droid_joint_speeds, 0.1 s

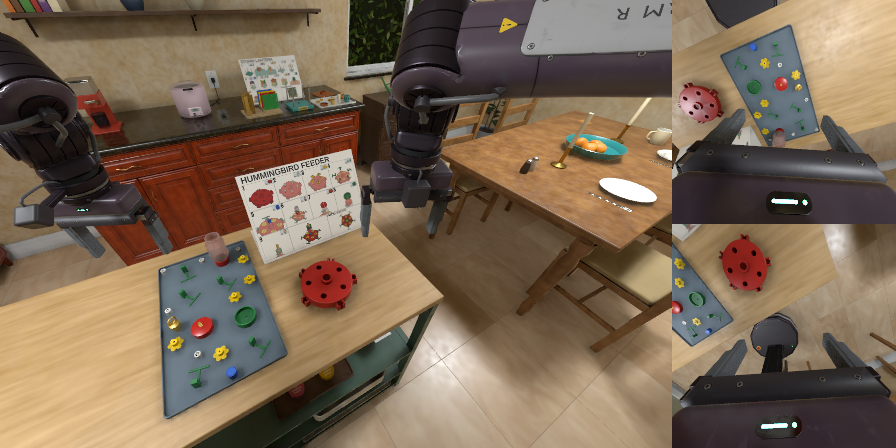R joints 144 27 -125 102 -75 44 156, 466 -140 374, 0 0 -100, 0 -100 0, 110. L joints 147 48 -140 97 -84 34 124, 479 343 342, 0 0 -100, 0 100 0, 110. Torso joints 780. Base. Camera 140 -4 679, 75 -5 -66, -7 -100 0

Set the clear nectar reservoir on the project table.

[0.00, 0.00, 0.00, 0.00, 0.00, 0.00, 0.00, 0.00, 0.00, 0.00, 0.00, 0.00, 0.00, 0.00, 0.00, 0.00, 0.000, 0.022, 0.040, -0.09]
